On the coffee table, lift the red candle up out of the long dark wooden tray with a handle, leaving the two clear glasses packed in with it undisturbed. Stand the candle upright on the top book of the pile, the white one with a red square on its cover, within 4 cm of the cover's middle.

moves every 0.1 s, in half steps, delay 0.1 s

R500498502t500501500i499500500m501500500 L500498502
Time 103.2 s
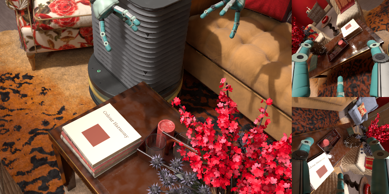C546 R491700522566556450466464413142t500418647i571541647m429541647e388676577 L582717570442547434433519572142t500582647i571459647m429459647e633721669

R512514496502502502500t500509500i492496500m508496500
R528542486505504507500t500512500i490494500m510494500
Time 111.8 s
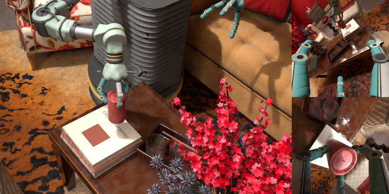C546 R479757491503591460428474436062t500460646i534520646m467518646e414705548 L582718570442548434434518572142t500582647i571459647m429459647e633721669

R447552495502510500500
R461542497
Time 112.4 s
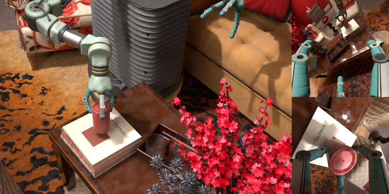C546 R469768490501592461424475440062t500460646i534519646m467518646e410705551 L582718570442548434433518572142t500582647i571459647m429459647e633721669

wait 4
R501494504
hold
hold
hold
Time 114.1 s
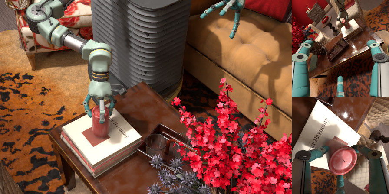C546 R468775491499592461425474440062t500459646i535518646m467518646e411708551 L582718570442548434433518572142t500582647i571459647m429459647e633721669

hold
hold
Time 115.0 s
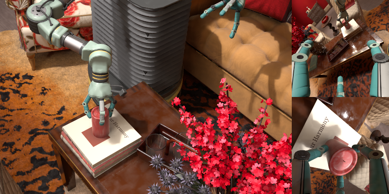C546 R468776491499592461425474439070t500456646i538520646m464520646e411708551 L582718570442548434433518572142t500582647i571459647m429459647e633721669

Rt500494500i506505500m490506500
hold
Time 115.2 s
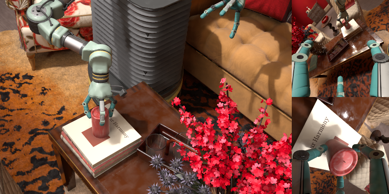C546 R468776491499592461425474439078t500451646i541522647m460522646e411708551 L582718570442548434433518572142t500582647i571459647m429459647e633721669

Rm497502500
R500492502t500496500i503502500m498502500
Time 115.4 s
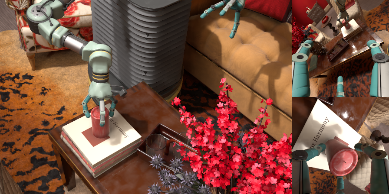C546 R469776491499592461425474439086t500450646i544525646m455526646e411708551 L582718570442548434433518572142t500582647i571459647m429459647e633721669

R500476502t500488500i511506500m491506500
R500454502t500484500i514508500m488508500
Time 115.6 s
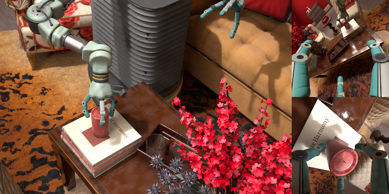C546 R469776491499592461425474439089t500448646i545526646m454526646e411708551 L582718570442548434433518572142t500582647i571459647m429459647e633721669

R501424504m489506500
R499402510
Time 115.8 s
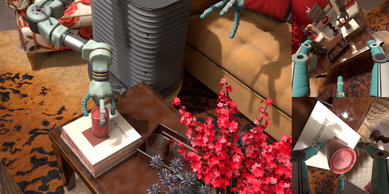C546 R469772491499592461425474439109t500437647i554531647m446531646e410706551 L582718570442548434433518572142t500582647i571459647m429459647e633721669

R500390530
R501390552
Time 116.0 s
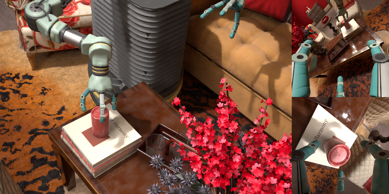C546 R469763491499592461425474440117t500433646i557533647m443533646e409702551 L582718570442548434433518572142t500582647i571459647m429459647e633721669

R504402572
R503416580
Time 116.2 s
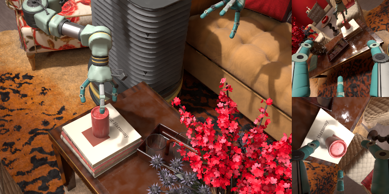C546 R469754496499592461425474439117t500433646i558533646m442533646e406698553 L582718570442548434434518572142t500582647i571459647m429459647e633721669

R503434576
R503448562
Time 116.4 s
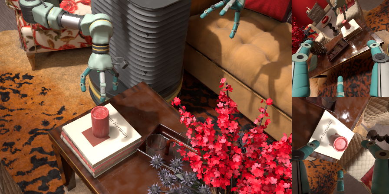C546 R469747503499592461425473440117t500433646i558533646m442533646e404696554 L582718570442548434433518572142t500582647i571459647m429459647e633721669

R502468540
hold
